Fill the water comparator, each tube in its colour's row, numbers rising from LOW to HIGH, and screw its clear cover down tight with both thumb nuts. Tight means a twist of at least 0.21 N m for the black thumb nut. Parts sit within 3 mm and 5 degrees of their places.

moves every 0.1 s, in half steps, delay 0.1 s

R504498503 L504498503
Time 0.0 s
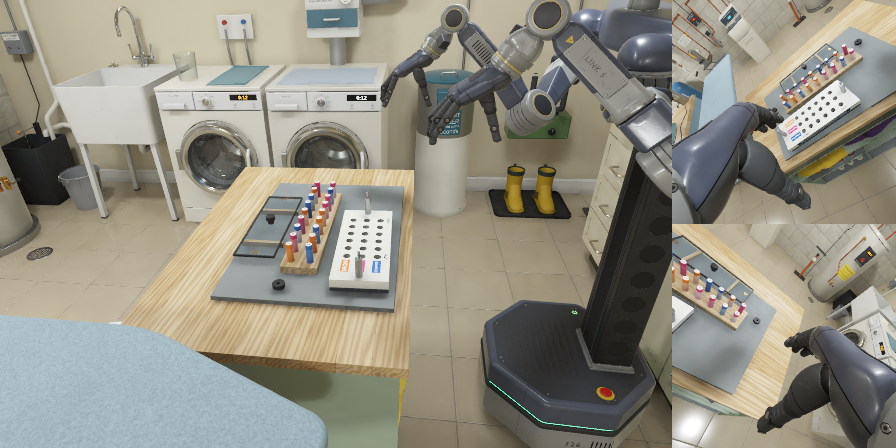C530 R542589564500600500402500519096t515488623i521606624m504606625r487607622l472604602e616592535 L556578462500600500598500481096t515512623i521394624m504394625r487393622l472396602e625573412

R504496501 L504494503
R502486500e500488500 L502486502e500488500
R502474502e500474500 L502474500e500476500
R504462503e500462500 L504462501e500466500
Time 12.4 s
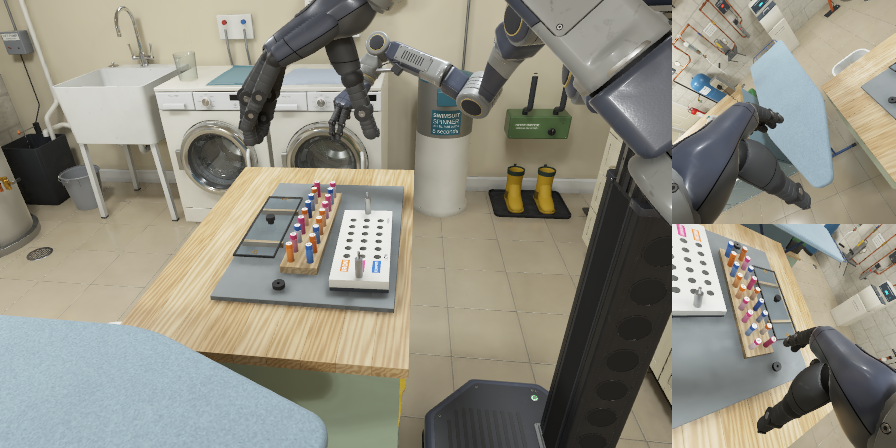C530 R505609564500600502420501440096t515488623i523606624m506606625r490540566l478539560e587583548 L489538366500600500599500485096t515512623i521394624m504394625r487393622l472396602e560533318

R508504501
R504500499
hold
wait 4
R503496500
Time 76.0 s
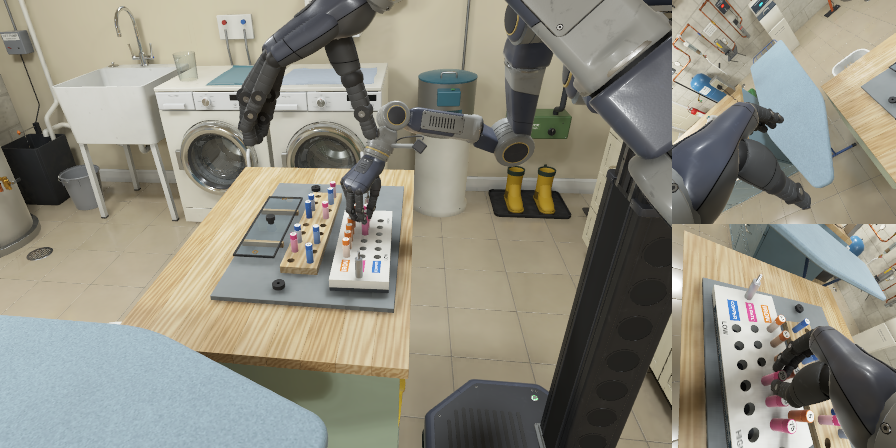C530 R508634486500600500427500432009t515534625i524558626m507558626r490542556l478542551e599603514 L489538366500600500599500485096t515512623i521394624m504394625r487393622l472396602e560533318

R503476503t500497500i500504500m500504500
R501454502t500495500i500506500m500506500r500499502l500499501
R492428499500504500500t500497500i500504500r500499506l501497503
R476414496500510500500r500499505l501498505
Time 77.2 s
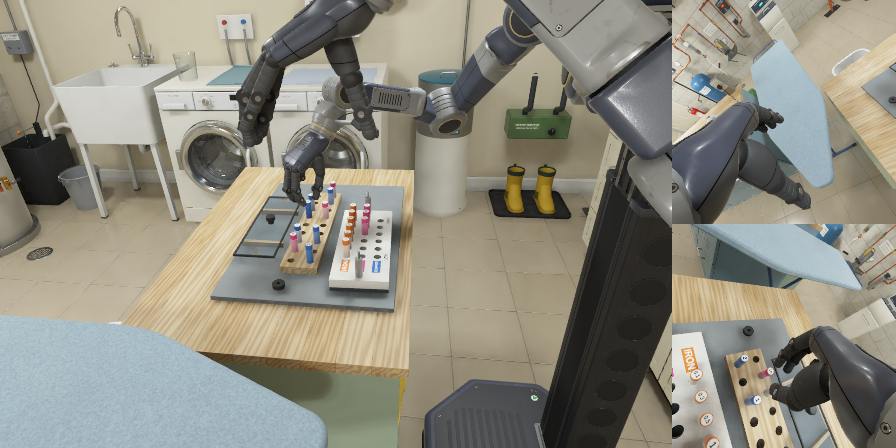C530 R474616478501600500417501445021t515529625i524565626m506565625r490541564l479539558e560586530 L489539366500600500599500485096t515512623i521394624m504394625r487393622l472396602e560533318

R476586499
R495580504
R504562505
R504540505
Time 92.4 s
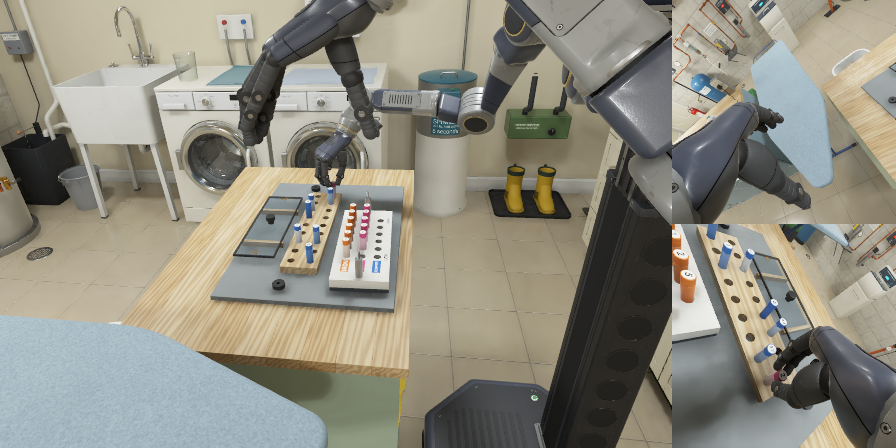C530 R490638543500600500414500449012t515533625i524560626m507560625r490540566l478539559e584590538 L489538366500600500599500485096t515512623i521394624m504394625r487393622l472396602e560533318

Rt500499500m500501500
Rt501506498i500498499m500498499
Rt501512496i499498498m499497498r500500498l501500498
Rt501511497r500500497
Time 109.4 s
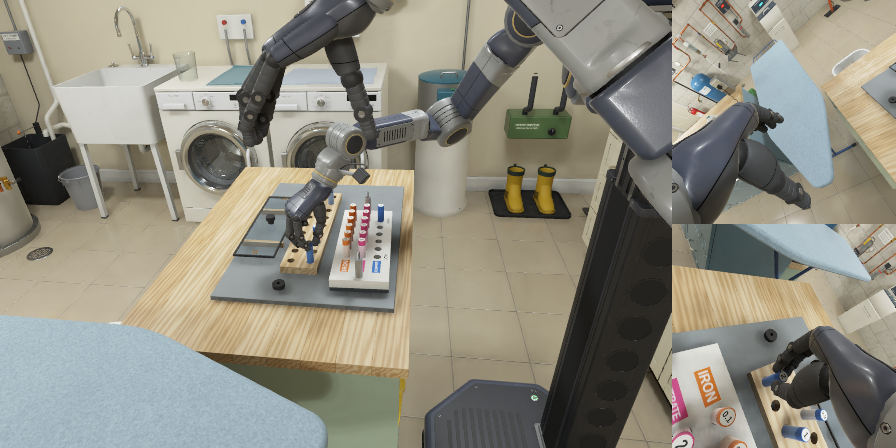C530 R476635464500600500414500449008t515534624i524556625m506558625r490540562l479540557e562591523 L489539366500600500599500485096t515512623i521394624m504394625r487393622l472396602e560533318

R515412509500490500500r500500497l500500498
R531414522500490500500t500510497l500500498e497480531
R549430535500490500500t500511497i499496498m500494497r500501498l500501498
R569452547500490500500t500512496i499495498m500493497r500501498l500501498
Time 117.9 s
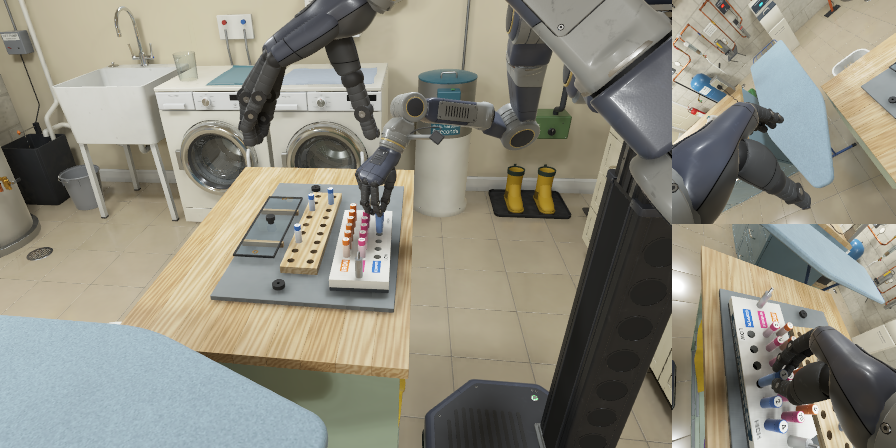C530 R517628485499600500428500431007t515536625i524557625m506560626r490542556l478542551e605597527 L489538366500600500599500485096t515512623i521394624m504394625r487393622l472396602e560533318

R503510503
R506510501t500513496m500491496r500501500
R506510501
hold
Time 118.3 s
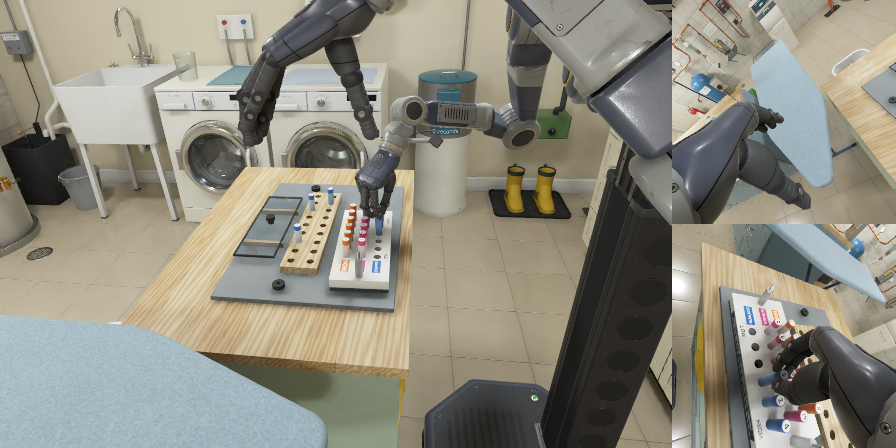C530 R517631485500600500428500431007t515536625i524557625m506560626r490542556l478542551e606597527 L489539366500600500599500485096t515512623i521394624m504394625r487393622l472396602e560533318

hold
hold
R503512500t500507498i499498499m500496498
R504524499t500500499i500499500m500499500e502494512
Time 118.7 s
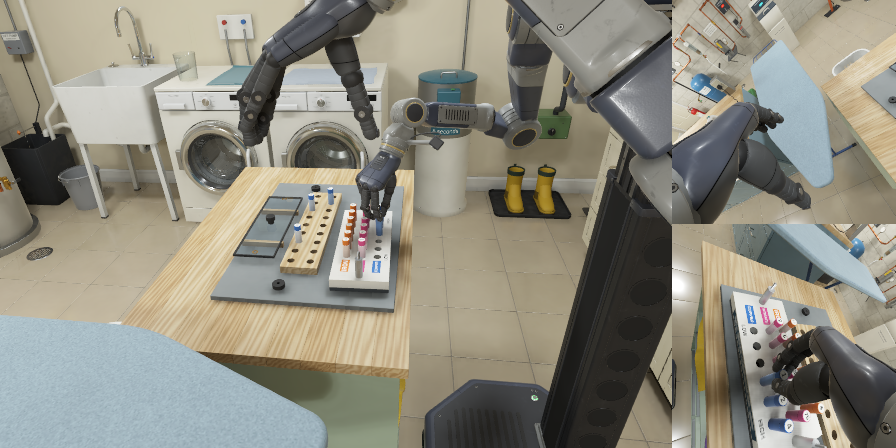C530 R517631485500600500428500431007t515536625i524557625m506560626r490543556l478542551e606597527 L489538366500600500599500485096t515512623i521394624m504394625r487393622l472396602e560533318

R503516500t500499500i500501500m500501500e499490521
R503500500t500498500i500503500m500503500e494490521
R503476500t500497500i500504500m500504500
R500450503500502500500t500493500i500507500m500506500r500499502l500499501
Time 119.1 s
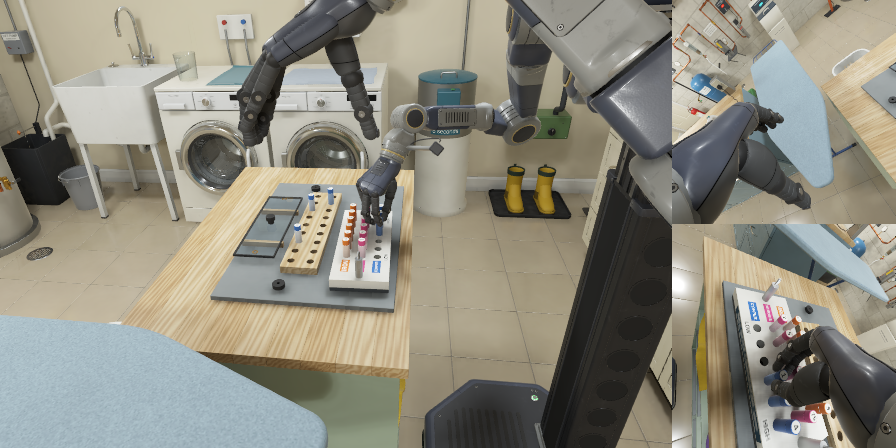C530 R517635485500600500428500431011t515534625i524559625m506561626r490543556l478542551e606595530 L489538366500600500599500485096t515512623i521394624m504394625r487393622l472396602e560533318

R498426510500504500500t500495499i500505500m500503499r500497503l501497503
R489416522500508500500m500501499r500498506l500499504e467504501
R472442551500510500500r500499504l501498504e465498508
R455480581499510498500m500499500r500500503l501499505
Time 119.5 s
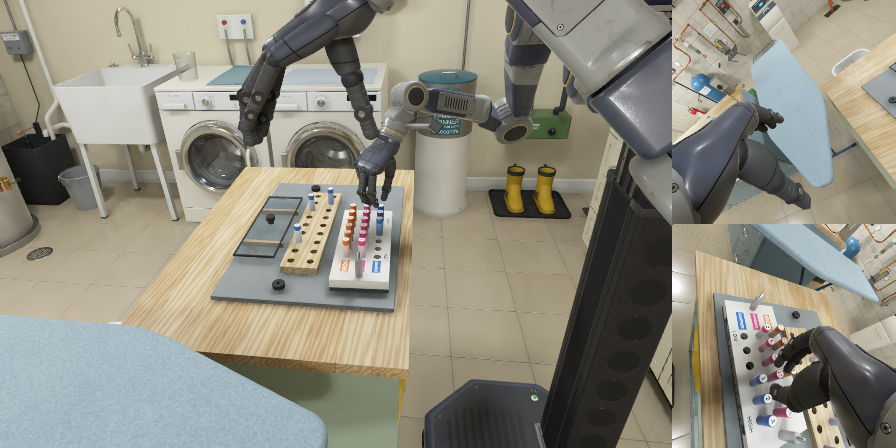C530 R516620487499600500425500434022t515529624i524565625m506566625r490540560l478540554e602595531 L489538366500600500599500485096t515512623i521394624m504394625r487393622l472396602e560533318

R446498595499510498500r500500502
R445500597500510500500r500500502
R445498597501510502500r500500502l500500502
R446498595501510502500r500500502
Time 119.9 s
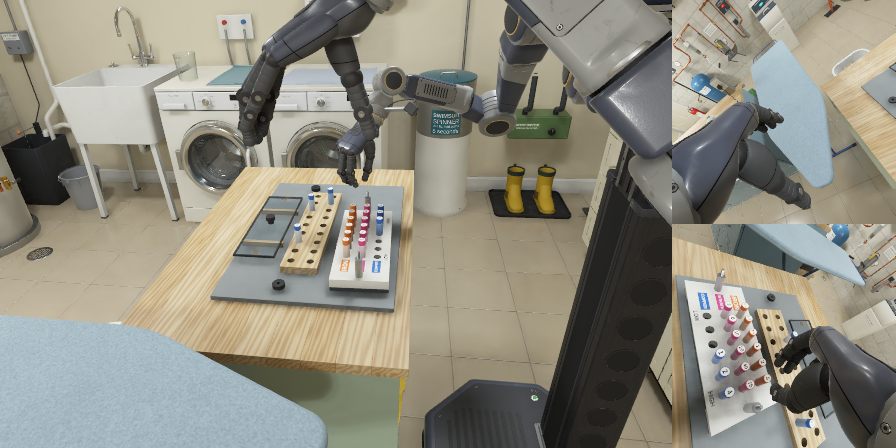C530 R504617506501600500420500439021t515528624i524565625m506565625r490540563l479539558e594591538 L489538366500600500599500485096t515512623i521394624m504394625r487393622l472396602e560533318

R445500594500510503500r500500502
R448504591500510503500
R459532573500510500500e475482517
R474562550500510500500e487498500
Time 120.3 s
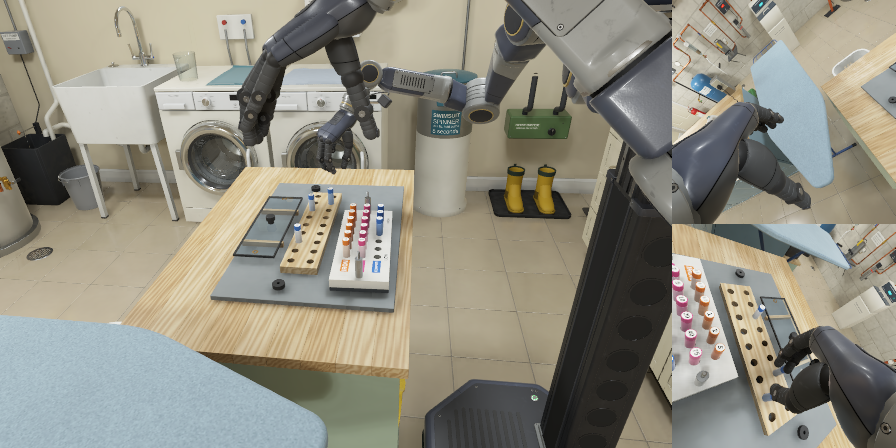C530 R492618527500600499416500445021t515528624i524565625m506565625r490540566l479539560e587585545 L489538366500600500599500485096t515512623i521394624m504394625r487393622l472396602e560533318

R489574524
R499572506
R503558497
R503538497
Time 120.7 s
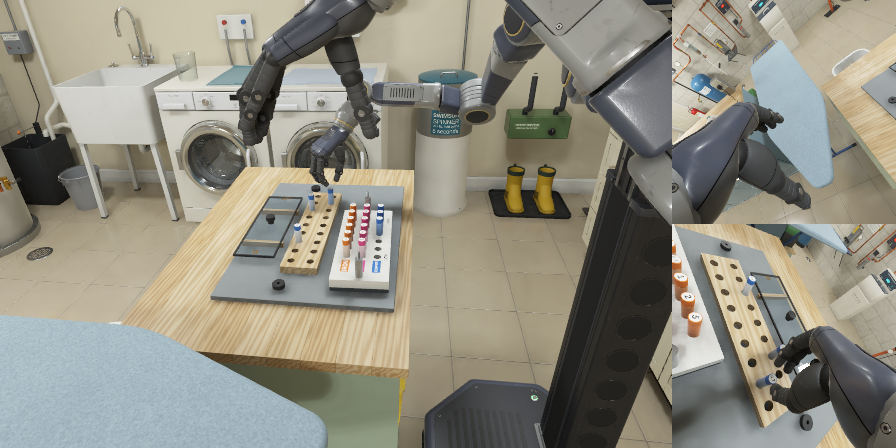C530 R488632534500600499414500449021t515528624i524565625m506565625r490540566l479539560e585586543 L489538366500600500599500485096t515512623i521394624m504394625r487393622l472396602e560533318

R503518500
hold
hold
hold
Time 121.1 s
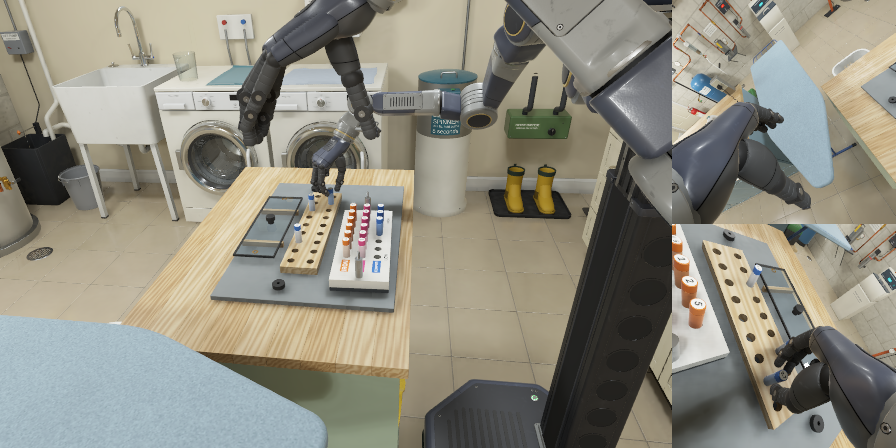C530 R488638533500600499414500449021t515528624i524565625m506565625r490540566l479539560e585588541 L489538366500600500599500485096t515512623i521394624m504394625r487393622l472396602e560533318

Rt500503500i499497500m500496500
Ri499496500m500495500
Rt500503500m500495500
Rt500503500i500496500m500495500
Ri500496500m500495500
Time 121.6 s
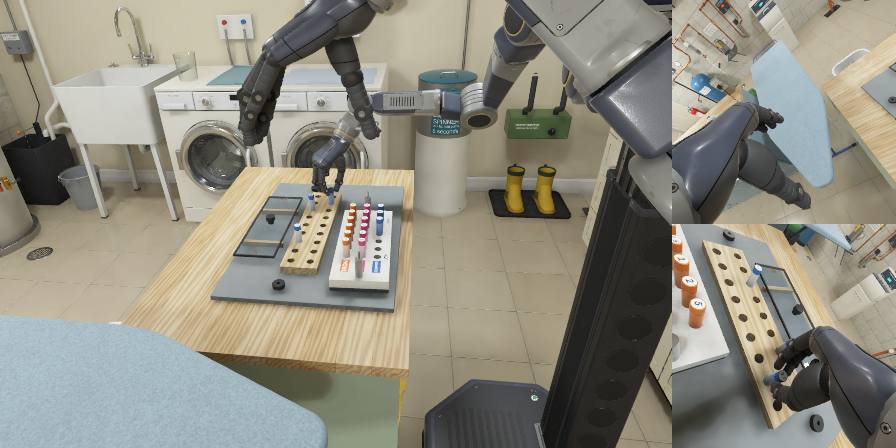C530 R488638533500600499414500449014t515532624i523561625m506560625r490540566l479539560e586588541 L489538366500600500599500485096t515512623i521394624m504394625r487393622l472396602e560533318

Rt500503501m500495500
Rt500498500i500496500m500500499
Ri500496500
Ri500496500m500501499
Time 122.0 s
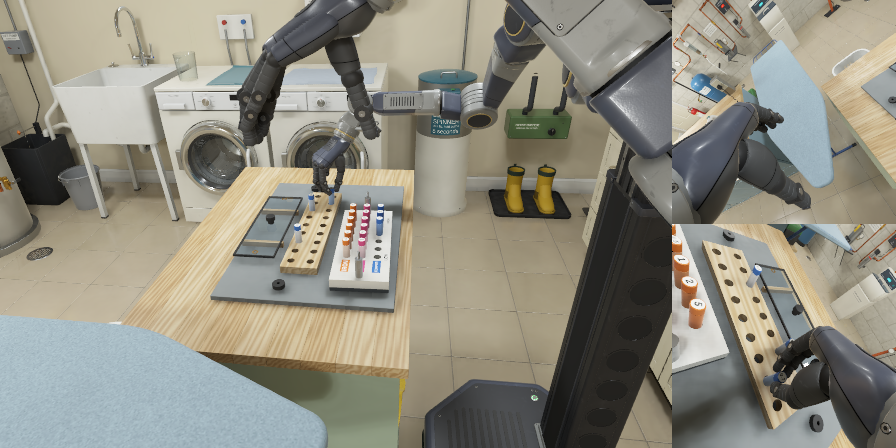C530 R488638533500600499414500449011t515531625i524557625m506558625r490540566l479539560e586588541 L489538366500600500599500485096t515512623i521394624m504394625r487393622l472396602e560533318

Rt500504500i500501500m500499500
Rt500508498i499499499m500497499r500500499l500501499
Rt500507499r500500497l501500497
R501496502i499497499l501500497
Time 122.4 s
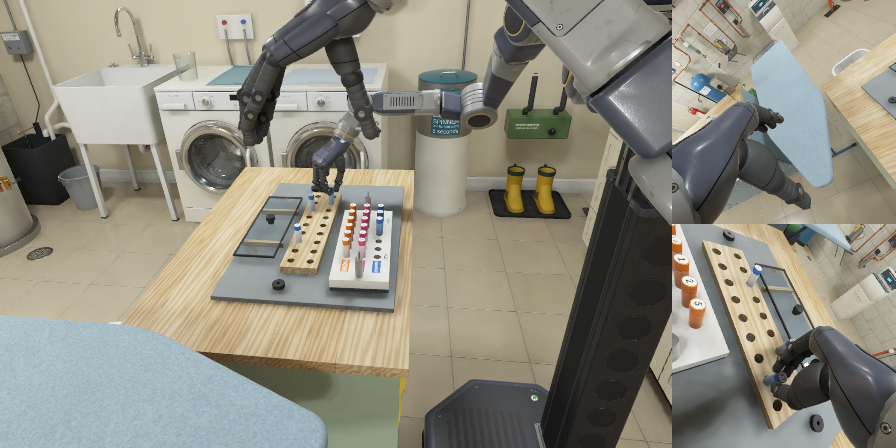C530 R488638533500600499414500449010t515532624i523556625m506558625r490540565l478539559e586588541 L489538366500600500599500485096t515512623i521394624m504394625r487393622l472396602e560533318

R501478502t500506499i500496499m500496499r500500497l501500497
R502458499t501507498m500496498r500500497l501500497
R503432500501496502500e496478524
R503414497500494500500t501508498i499496499m500495498r500500497l500500498e492470532
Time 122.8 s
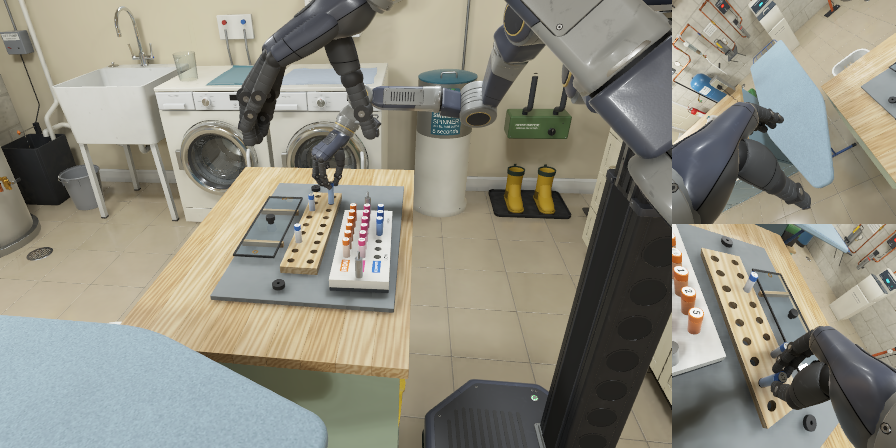C530 R488632533500600499414500449009t515533624i524556625m506557625r490540561l479539555e585587542 L489538366500600500599500485096t515512623i521394624m504394625r487393622l472396602e560533318

R512416480500492500500l500501498e493476523
R521432460500490500500t500509497i499495498r500501497e500488513
R533460437500492500500t501510497l500501498e510504497
R543486416499492498500t501511497i499495498m499494498e519520482
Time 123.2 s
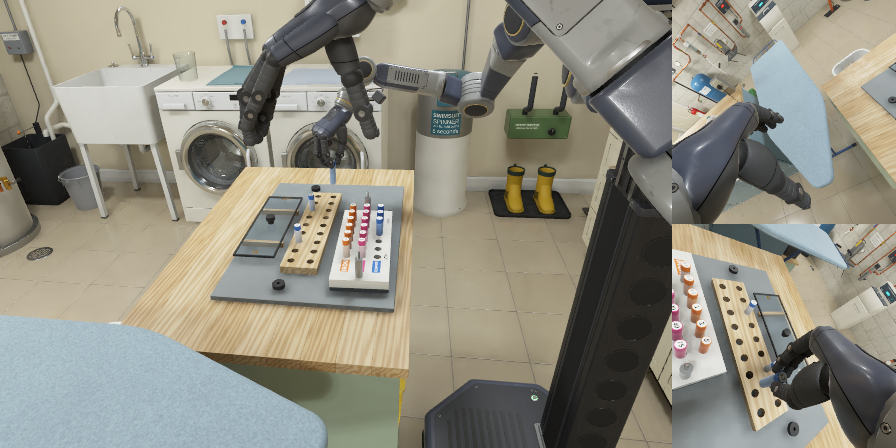C530 R491615528499600500417500444008t515533624i524555625m506557625r490540558l479540553e585583547 L489538366500600500599500485096t515512623i521394624m504394625r487393622l472396602e560533318

R546498408500492500500t501512497r500501499l500501499e521526475
R546500408500492500500l500501499
R548500410499490498500m500494497r499501499
R548500410499490498500
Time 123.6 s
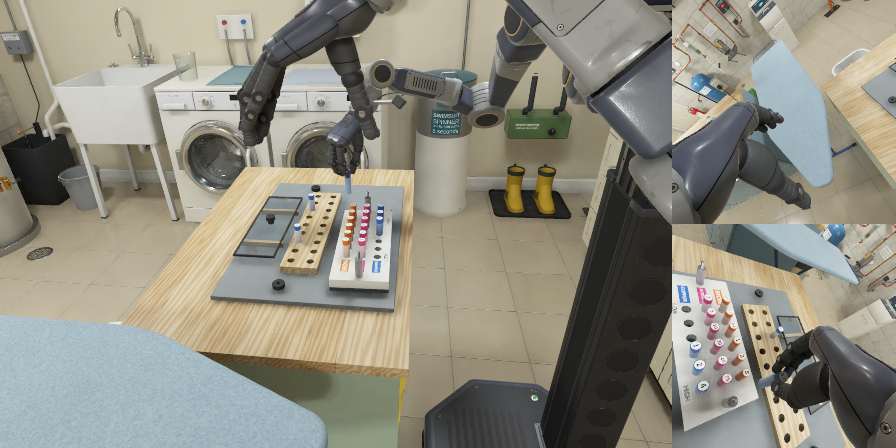C530 R501614507499600500421500439007t515533624i524555625m506557626r490541557l478541551e590588542 L490538366500600500599500485096t515512623i521394624m504394625r487393622l472396602e560533318

R546500408500492500500
R545500409500492500500r500502499
R546504411500492500500e507516474
R544512418499492498500
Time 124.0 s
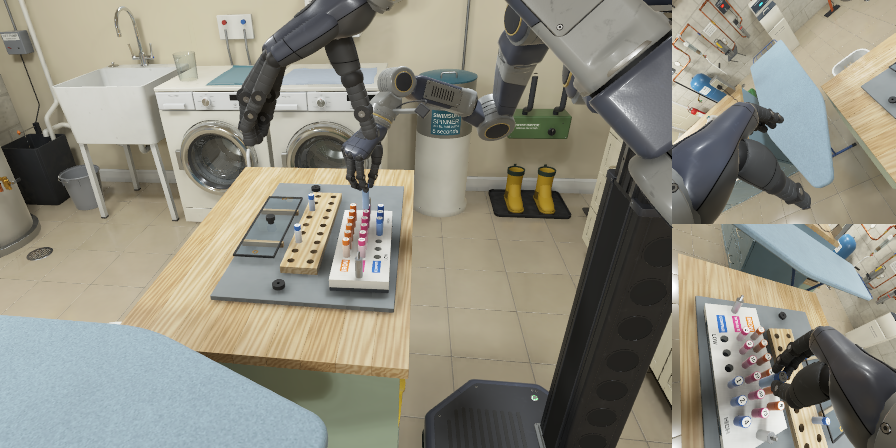C530 R510615487500600500425500434008t515533624i524555625m506557625r490543556l478541551e593594535 L489538366500600500599500485096t515512623i521394624m504394625r487393622l472396602e560533318

R530536445
R514558476500498500500
R506558495
R504542502
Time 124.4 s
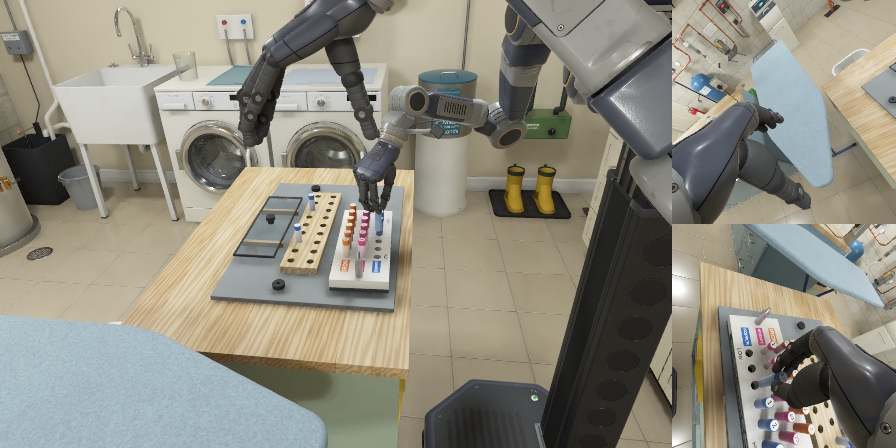C530 R516624477500600500427500431007t515533624i524555625m506557625r490543556l478541551e598597529 L489539366500600500599500485096t515512623i521394624m504394625r487393622l472396602e560533318

R503520503
R501506502
hold
hold
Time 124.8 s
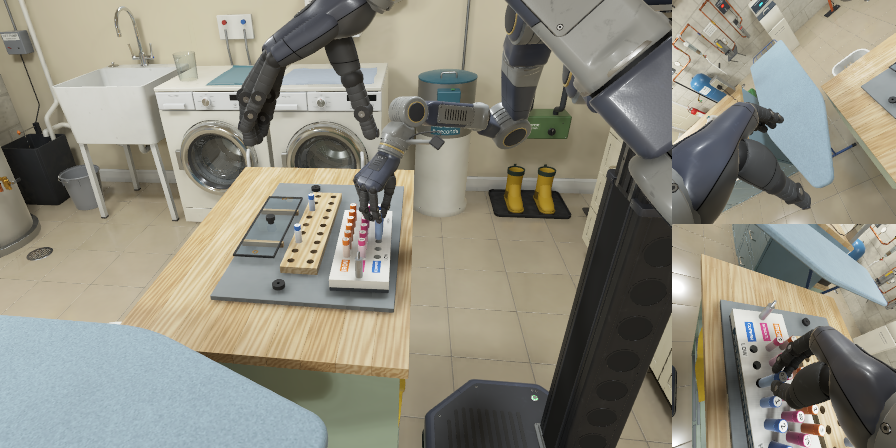C530 R516628477500600500427500431007t515533624i524555625m506557625r490543556l478541551e600597529 L489538366500600500599500485096t515512623i521394624m504394625r487393622l472396602e560533318

R503502500
R503506500
R503510500
R501510502
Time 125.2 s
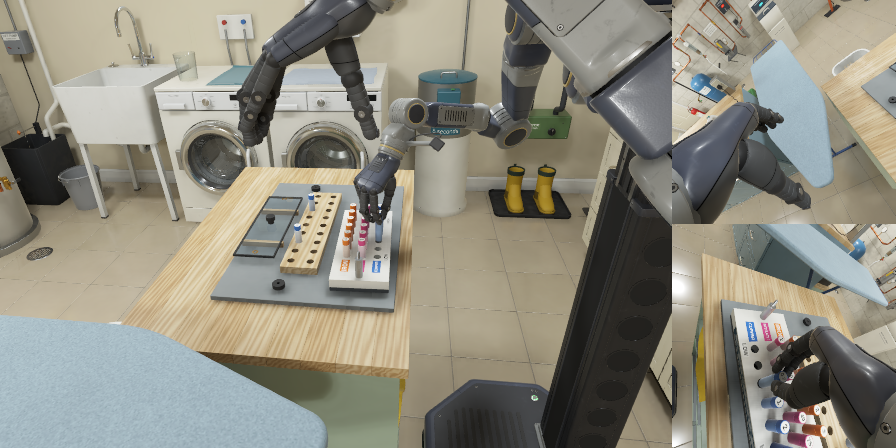C530 R516629477500600500427500431007t515533624i524555625m506557625r490543556l478541551e600597529 L489539366500600500599500485096t515512623i521394624m504394625r487393622l472396602e560533318

R501510502
R502508499
R503506500
hold
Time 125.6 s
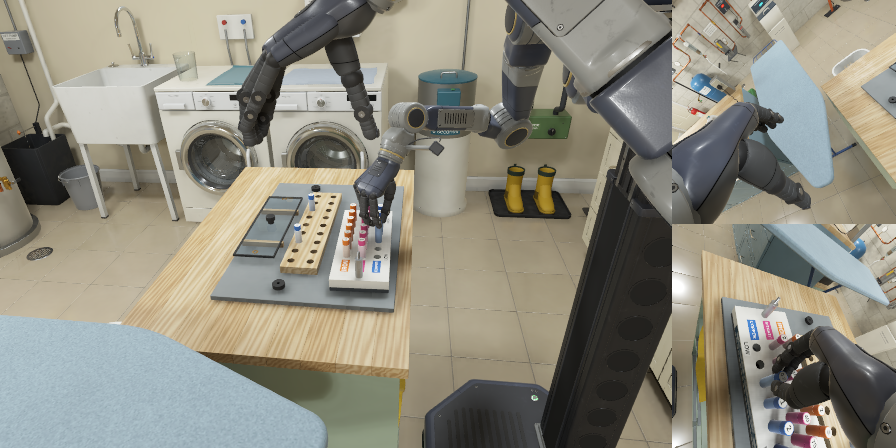C530 R516631476500600500427500431007t515533624i524555625m506557625r490543556l478541551e601597528 L489538366500600500599500485096t515512623i521394624m504394625r487393622l472396602e560533318

hold
hold
R501512502t500506498i499498499m500496498
R502522499t499500500i500499500m500499500
R503516500t500498500i500501500m500501500
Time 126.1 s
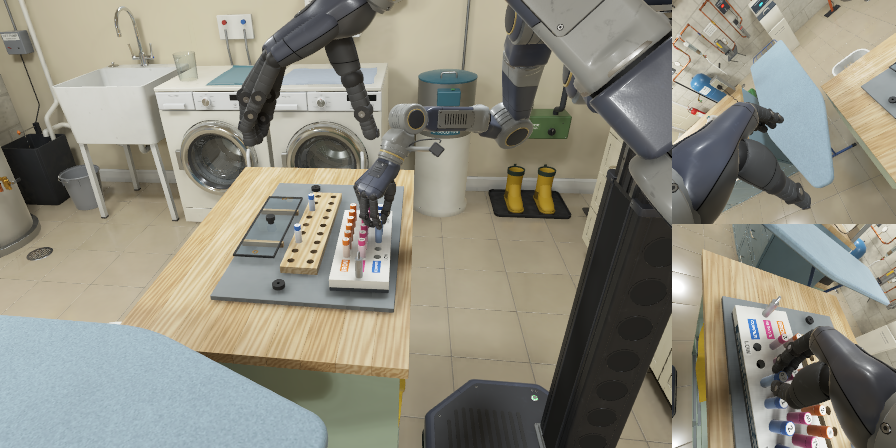C530 R516633477500600500427500431008t515533624i524555625m506557625r490543556l478541551e601597529 L489538366500600500599500485096t515512623i521394624m504394625r487393622l472396602e560533318

R501500502t500498500i500503500m500503500
R501478502t500497500i500504500m500504500
R501454502t500496500i500508500m500507500r500499502l500499501
R496428508500504500500t500498500r500496504l501497503
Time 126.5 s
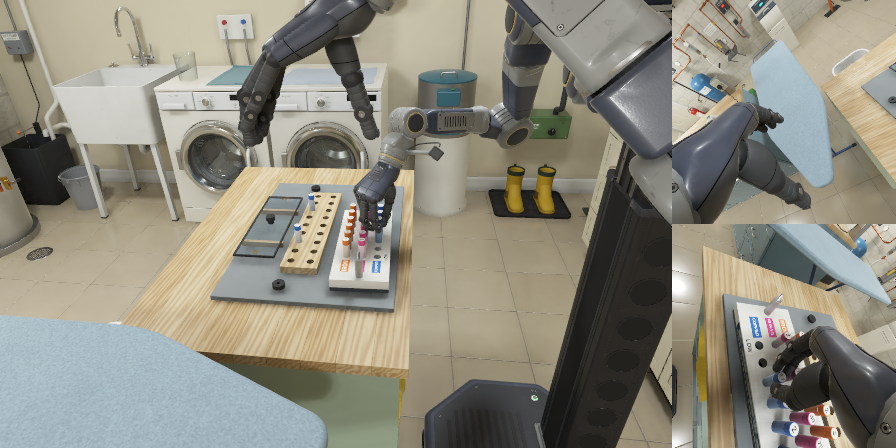C530 R515633476500600500427500431014t515530625i524558625m506560626r490543556l478541551e601597529 L489538366500600500599500485096t515512623i521394624m504394625r487393622l472396602e560533318

R486414521500508500500r500499505l501498505
R469430544500508500500t500501500m500501500r500499503
R451456563500508500500r500501504l500500502
R440480575500508500500r500501503l500500502
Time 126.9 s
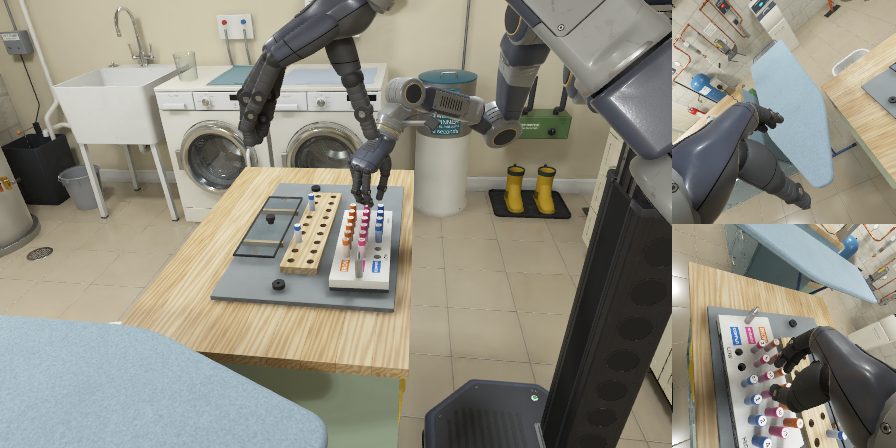C530 R512617481500600500424500435022t515528625i524564625m506565626r490541561l479539555e594596531 L490538366500600500599500485096t515512623i521394624m504394625r487393622l472396602e560533318

R436494580498508501500r500501503
R436498583498508501500r500500502l500500502
R438498582500508500500
R436498580501508502500r500499501l501500502
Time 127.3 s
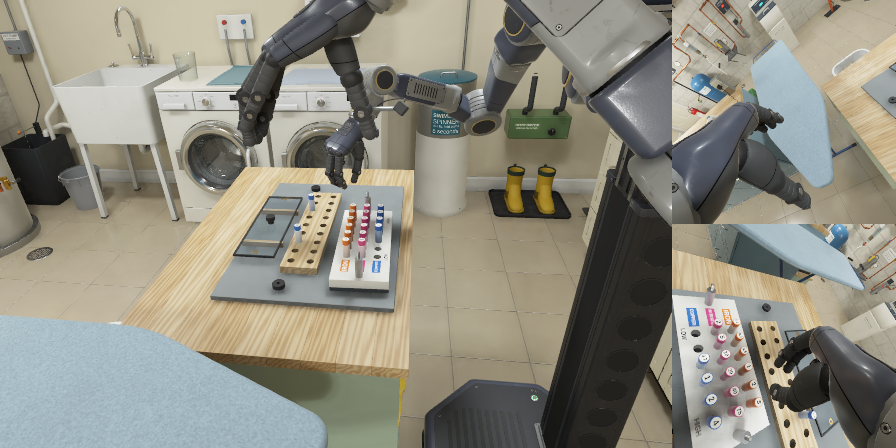C530 R497615498500600500420500439021t515529625i524564625m506565626r490542564l478539558e585590539 L489539366500600500599500485096t515512623i521394624m504394625r487393622l472396602e560533318

R436500580501508502500r500499501e463466528
R438508579501510502500e463468525
R440520575500510503500r500499501e465474513
R454548558498508501500e476492499
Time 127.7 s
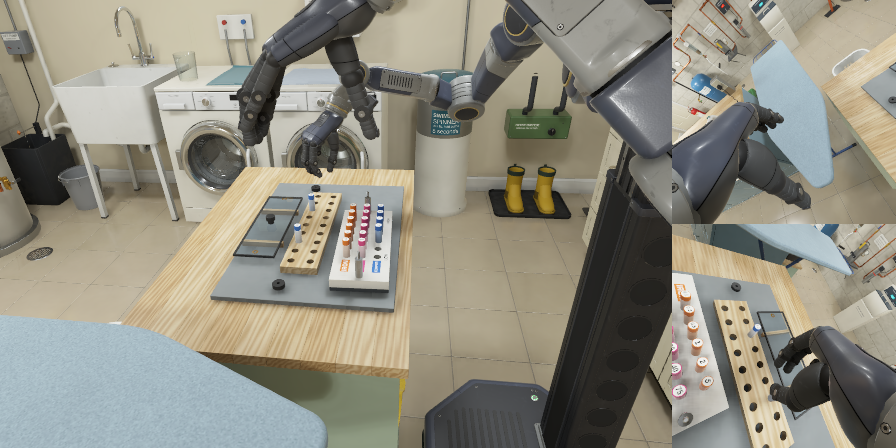C530 R483615516501600500417501445021t515529625i524564625m506565626r490541565l479539559e577583545 L489539366500600500599500485096t515512623i521394624m504394625r487393622l472396602e561533318

R472574541501508502500
R488582520
R498572504501502502500
R504554499
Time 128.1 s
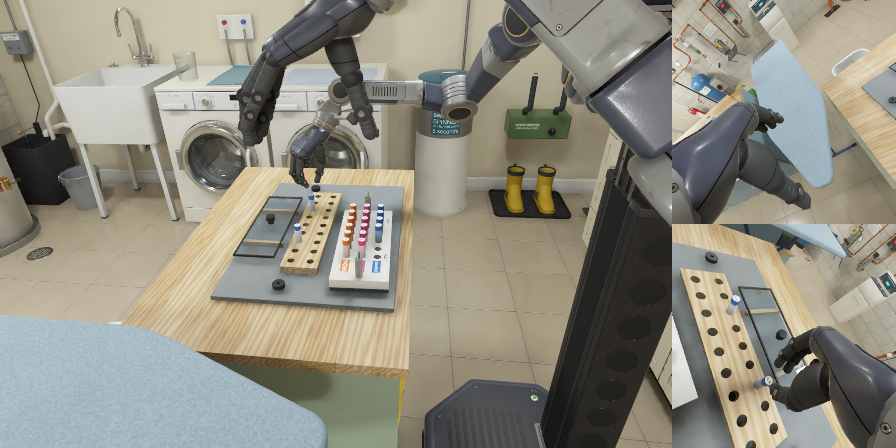C530 R475629526500600500414500449021t515529625i524564625m506565626r490540566l479539560e573583543 L489538366500600500599500485096t515512623i521394624m504394625r487393622l472396602e561533318

R504534499
R503516500
hold
hold
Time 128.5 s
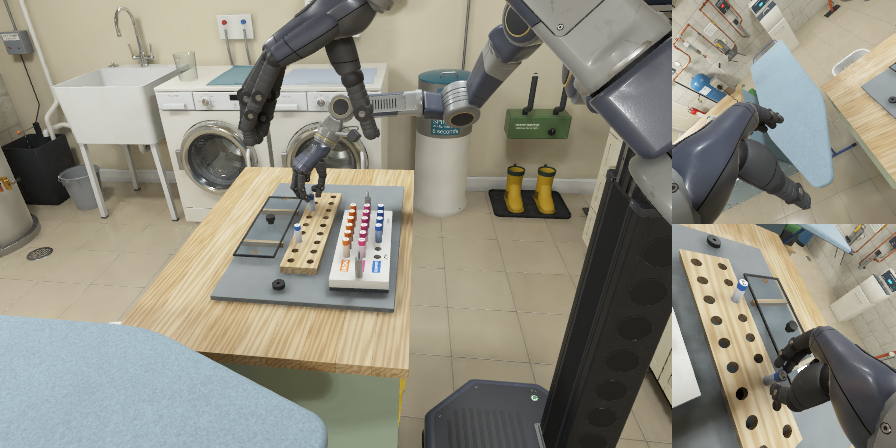C530 R475638526500600500414500449021t515529625i524564625m506565626r490540566l479539560e573586540 L489538366500600500599500485096t515512623i521394624m504394625r487393622l472396602e561533318

R502500499
Rt500505500i500497500m500495500
Rt500506500i500496500m500494500
R503498500i500496500m500494500
Rt500505500i500495500m500494500
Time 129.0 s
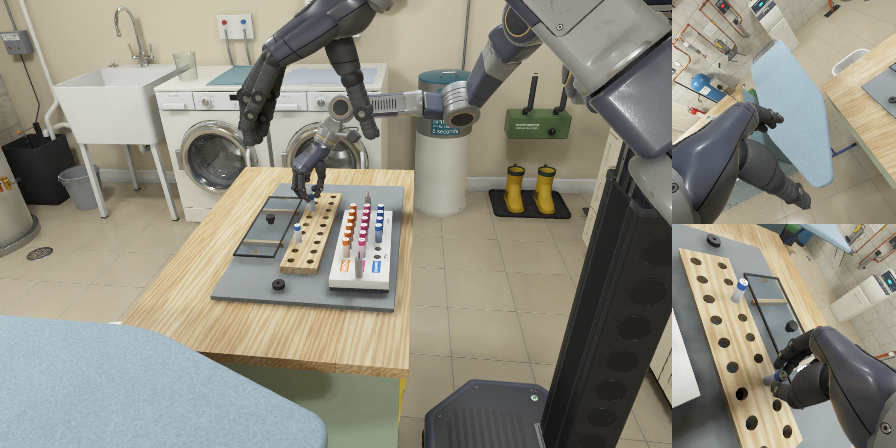C530 R475638525500600500414500449013t515533625i524561625m506560626r490540566l479539560e573586540 L489538366500600500599500485096t515512623i521394624m504394625r487393622l472396602e560533318

Rt500500499i500496500m500499499
Rt500500499i500495500
Rt500502499i500498500m500498499
Rt501508498i499499499m500496499r500500499
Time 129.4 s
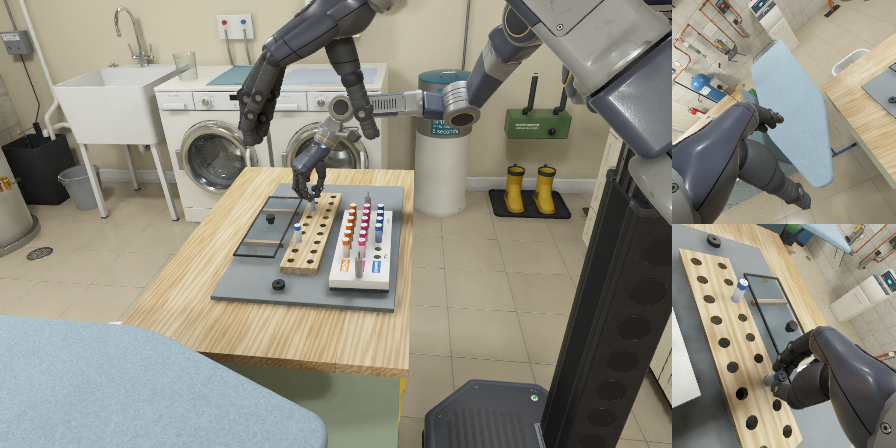C530 R475638525500600500414500449011t515532624i524557626m506559625r490540566l479539560e574586540 L489538366500600500599500485096t515512623i521394624m504394625r487393622l472396602e560533318

Rt501512497i499498498m500494498r500500497l500500498
hold
R503494500t501509498i499496499r500500497l501500497
R503478500r500500497
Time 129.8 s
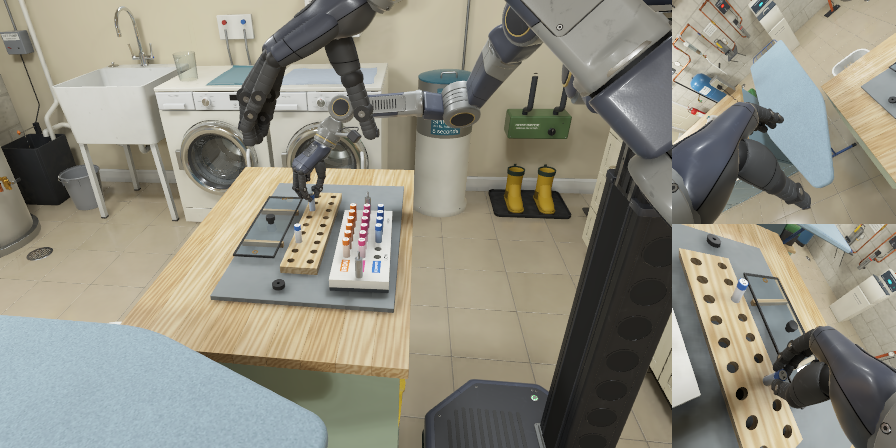C530 R475638525500600500414500449008t515535624i524558625m506558626r490540564l479539558e574586540 L489538366500600500599500485096t515512623i521394624m504394625r487393622l472396602e560533318

R501456502t500509498m499494498r500500497l501501497
R503428500500496500500r500500497e492474525
R505408496500492500500t500510497r500500497l500500498
R519408476500492500500m500494497r500501497l500500498
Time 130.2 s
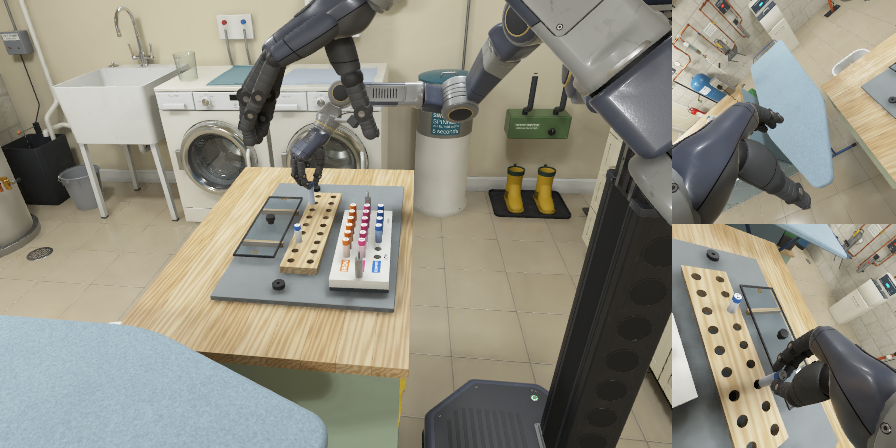C530 R475626525500600500415500447008t515535625i524558625m506558626r490540560l479540554e573583543 L489538366500600500599500485096t515512623i521394624m504394625r487393622l472396602e561533318

R535422454499492498500t501511496i499495498m500493497l500500498
R548452432499492498500t501512496l500501498
R559478418500492500500r499501499e526518491
R564494411500492500500r499501499l500501499
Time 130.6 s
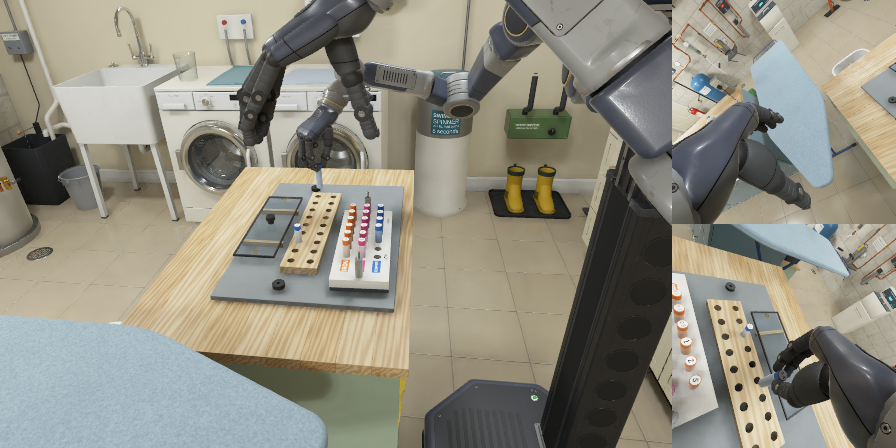C530 R483612514500600500418500442008t515535624i524558625m506558626r490541558l479540552e575582545 L489538366500600500599500485096t515512623i521394624m504394625r487393622l472396602e561533318

R563498413500492500500l500501499
R563500413499490498500
R563500413499490498500r500501499
R563500413499492498500e517524476
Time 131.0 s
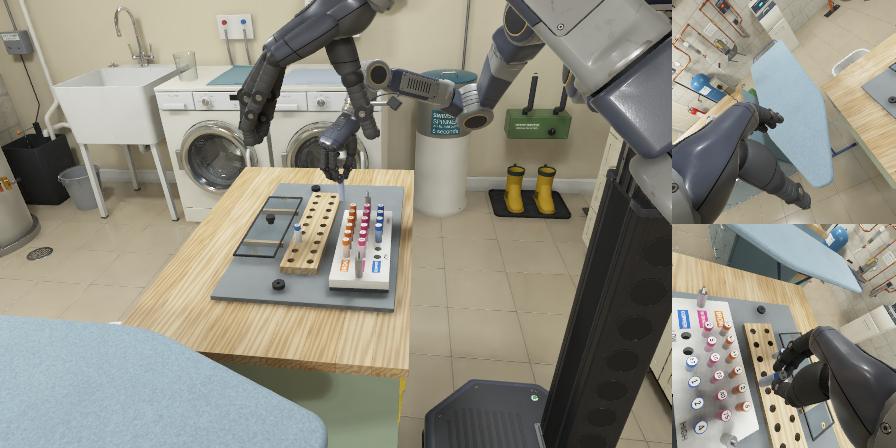C530 R497612494500600500422500437008t515535624i524558625m506558626r490542557l478541551e582588540 L489538366500600500599500485096t515512623i521394624m504394625r487393622l472396602e561533318

R563502413500492500500e515522475
R561514417500492500500e519524466
R556530423499492498500
R541550446
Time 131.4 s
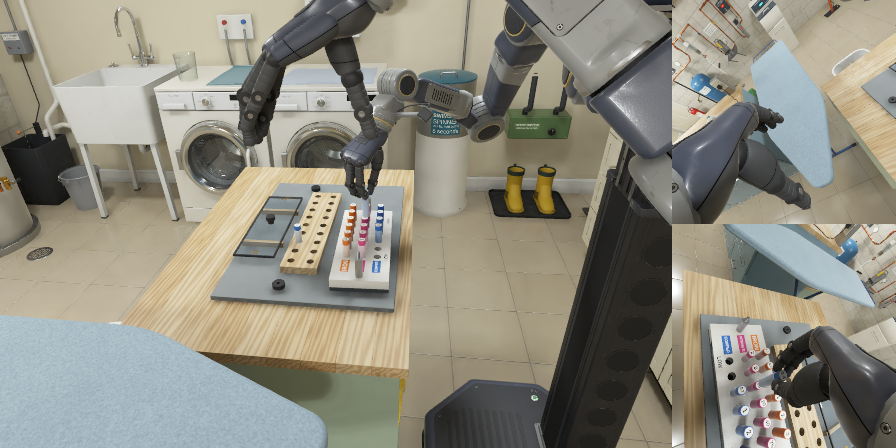C530 R510614475500600500426500433008t515535624i524558625m506558626r490542556l478541551e586594534 L489538366500600500599500485096t515512623i521394624m504394625r487393622l472396602e560533318

R524564470500498500500
R511560488
R505544496
R503522500t500511496m500492496r500501500
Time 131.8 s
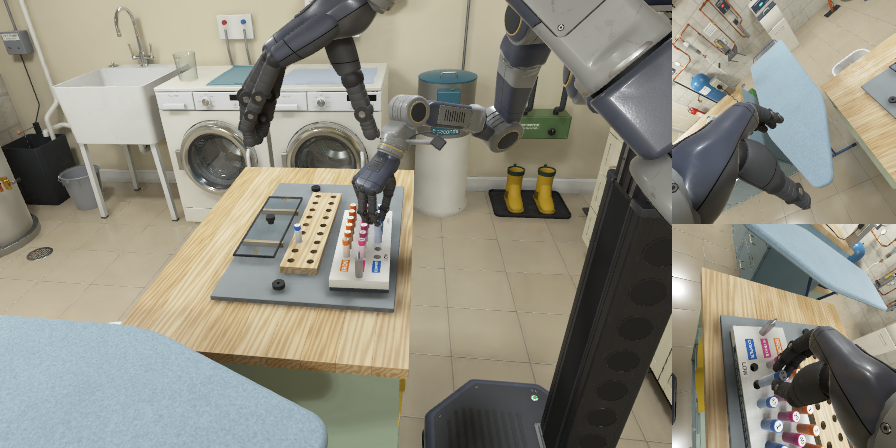C530 R515626469500600500427500431008t515535624i524558625m506558626r490542556l478541551e595598527 L489538366500600500599500485096t515512623i521394624m504394625r487393622l472396602e560533318

R503506503
R503500503
hold
hold
R503502500
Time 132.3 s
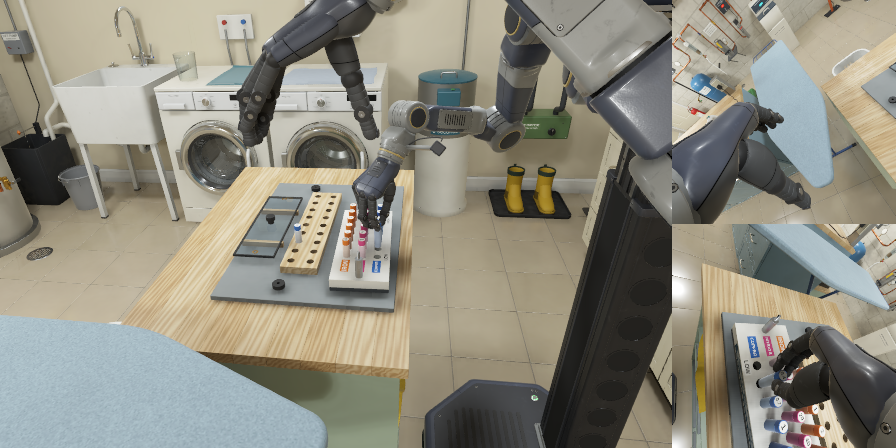C530 R515628469500600500427500431008t515535624i524557625m506558625r490543556l478541551e596598527 L489539366500600500599500485096t515512623i521394624m504394625r487393622l472396602e560533318

R503504500
R503508500
R503510500
R503510500
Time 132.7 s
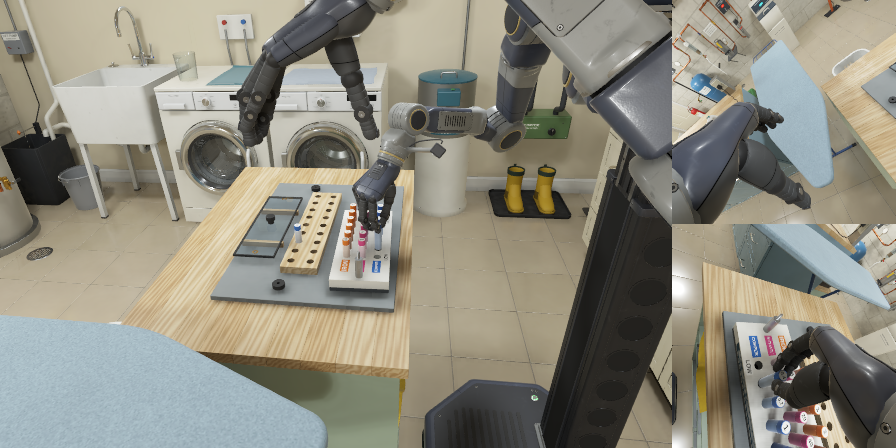C530 R515630469500600500427500431008t515535624i524557625m506558625r490543556l478541551e596598527 L489539366500600500599500485096t515512623i521394624m504394625r487393622l472396602e560533318

R504508502
R503506503
hold
hold
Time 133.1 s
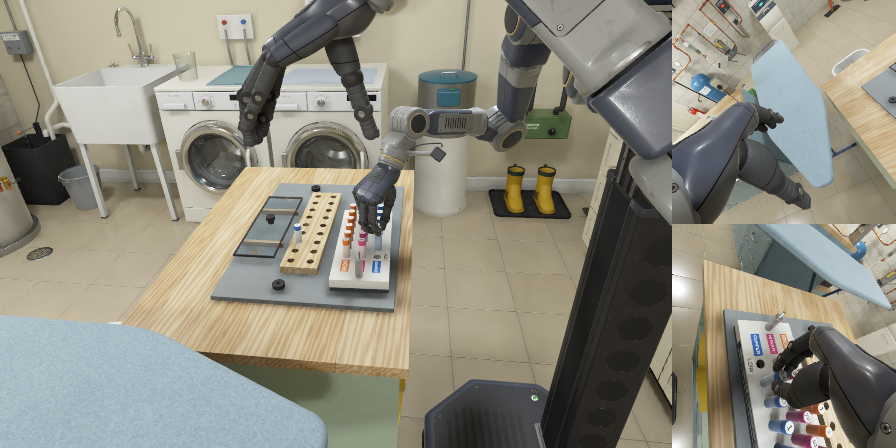C530 R515631469500600500427500431008t515535624i524557625m506558625r490543556l478541551e597598527 L489539366500600500599500485096t515512623i521394624m504394625r487393622l472396602e560533318

hold
R503512500t500506498i500498499m500496498
R503522500t499500500i500499500m500499500
R503516503t500499500i500502500m500502500
R503500503t500498500i500503500m500503500
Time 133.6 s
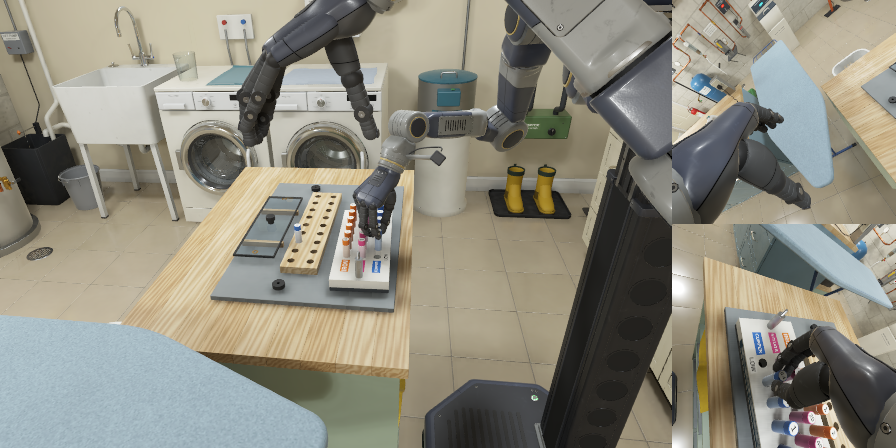C530 R515634469500600500427500431009t515534624i524557625m506558625r490543556l478541551e597598527 L489539366500600500599500485096t515512623i521394624m504394625r487393622l472396602e560533318

R503478500t500497500i500504500m500504500
R501456502t500496500i500504500m500504500
R494434502500504500500t500498500i500504500m500504500r500499502l500499502
R484424508500508500500t500499500r500500504l500498505
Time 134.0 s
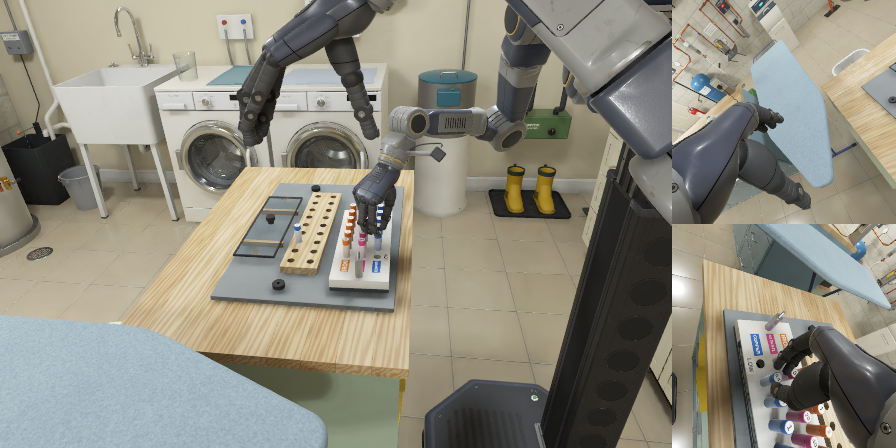C530 R515630469500600500427500431017t515530624i524562625m506562626r490543556l478541551e596598527 L489538366500600500599500485096t515512623i521394624m504394625r487393622l472396602e560533318

R454448519500510500500r500499503l500499504
R424480531500510500500r500497504e428478525
R410496535500510500500r500498504l501500502e424470534
R408498536498510501500r500498504e429468527
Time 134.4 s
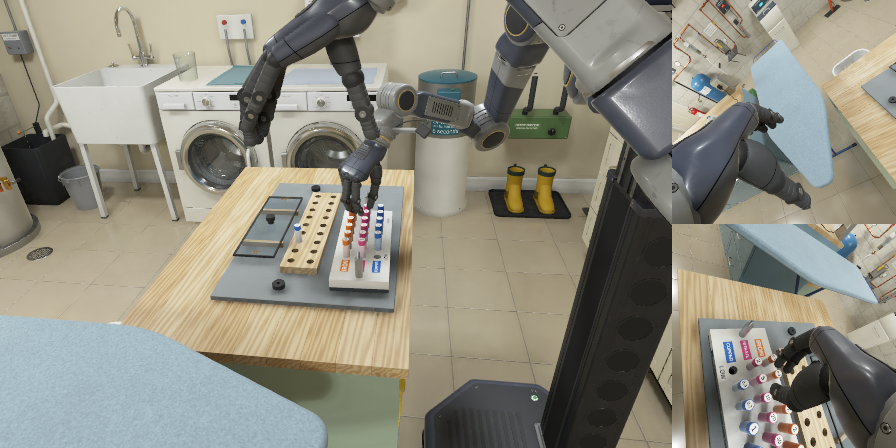C530 R505619472500600500423501436020t515529624i524564625m506565625r490541560l478540555e584596529 L490538366500600500599500485096t515512623i521394624m504394625r487393622l472396602e560533318

R410498535498510501500r500500502l500500502e434468520
R411498536500510503500r500500502l500500502e437466515
R411500536500510503500e439464511
R415506535500510503500r500500502
